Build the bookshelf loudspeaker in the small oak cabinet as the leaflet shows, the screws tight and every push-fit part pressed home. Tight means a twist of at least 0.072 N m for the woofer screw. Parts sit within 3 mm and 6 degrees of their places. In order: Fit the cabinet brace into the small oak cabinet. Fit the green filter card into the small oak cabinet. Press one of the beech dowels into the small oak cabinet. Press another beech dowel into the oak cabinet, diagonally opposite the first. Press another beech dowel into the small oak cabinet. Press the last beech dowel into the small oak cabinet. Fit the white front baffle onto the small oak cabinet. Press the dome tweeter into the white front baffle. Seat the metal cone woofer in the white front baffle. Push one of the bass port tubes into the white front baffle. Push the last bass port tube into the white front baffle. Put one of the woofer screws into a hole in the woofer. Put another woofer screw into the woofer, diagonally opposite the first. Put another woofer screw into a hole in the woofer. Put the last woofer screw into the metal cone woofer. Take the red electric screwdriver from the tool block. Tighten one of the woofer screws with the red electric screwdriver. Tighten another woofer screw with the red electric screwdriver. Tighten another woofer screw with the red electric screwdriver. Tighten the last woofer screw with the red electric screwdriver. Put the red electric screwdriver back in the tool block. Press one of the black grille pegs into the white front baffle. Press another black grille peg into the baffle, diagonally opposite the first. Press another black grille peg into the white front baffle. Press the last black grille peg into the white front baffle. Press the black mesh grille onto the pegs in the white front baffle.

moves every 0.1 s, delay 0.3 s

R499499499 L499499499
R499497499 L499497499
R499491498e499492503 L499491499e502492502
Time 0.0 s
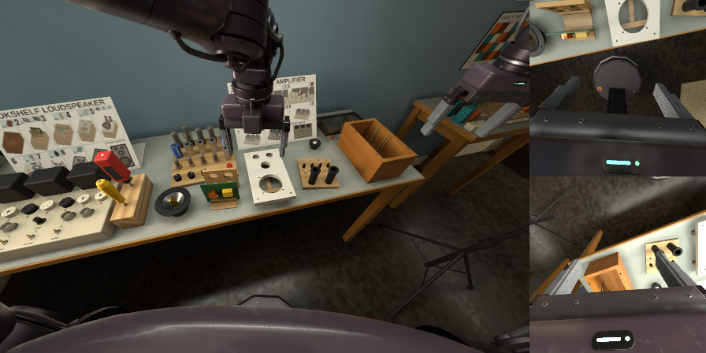C550 R606561332500600500400500504110e598494256 L496572328500600500600500495110e442482266 E503550

R498482498e500483503 L498483499e501483503
R498475498e498478503 L498477498e501479502
R499472498e495478504 L499473498e502479500
R499475499e496479504 L499475499e502480501
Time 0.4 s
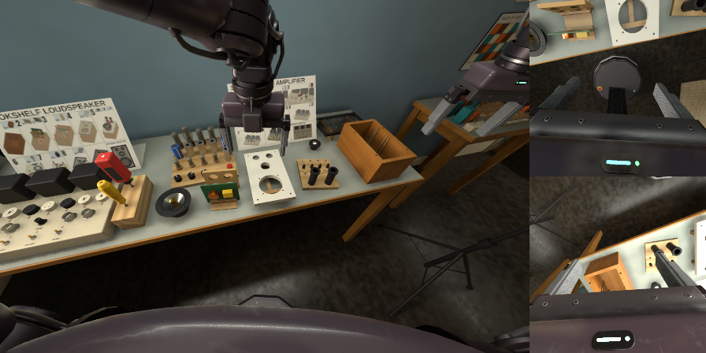C550 R606560332500600500400500504110e598495256 L496571328500600500600500495110e442483265 E503550

R498479499e498480504 L499479499e502480502
R499481499e499481504 L499480499e502481502
R499480499e499481504 L499480499e502481502
R499481499e500481503 L499482498e501481503
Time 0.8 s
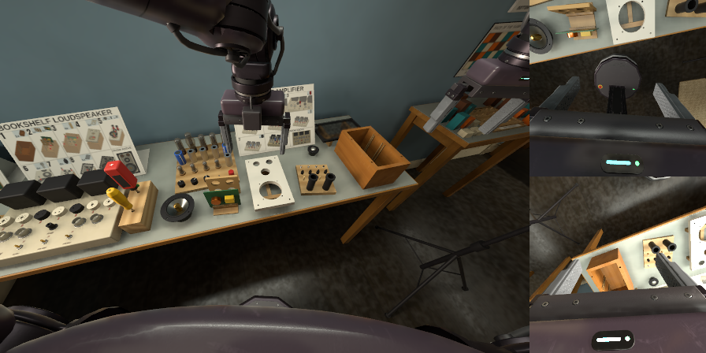C550 R606559332500600501400500505110e597494256 L496570328500600500600500495110e443483265 E503550

R498486498e503483502 L498486498e501482505
R498493498e503491502 Le501490505
hold
hold
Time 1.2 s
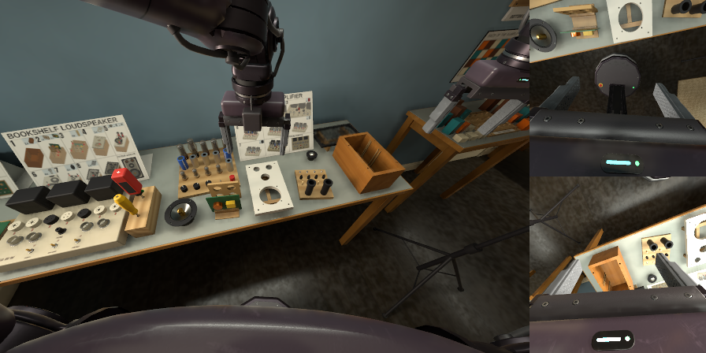C550 R606559332500600500400500504110e597494256 L496571328500600500600500495110e442483265 E503550

hold
hold
hold
R500498498
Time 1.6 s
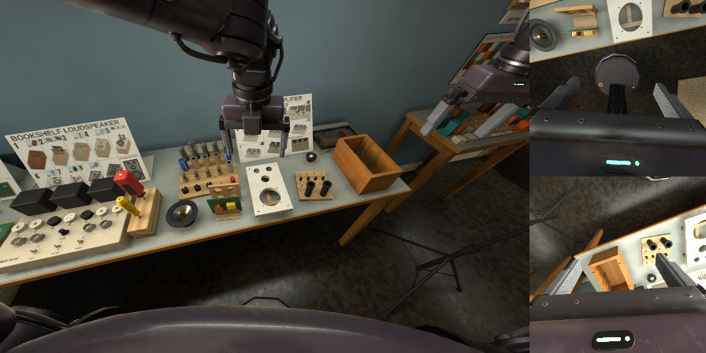C550 R606561332500600500400500504110e598494256 L495572328500600500600500495110e442482266 E503550

R502498497
R506498495501501500500
R510497493502502500500
R513496490502502501500
R515496488502503501500
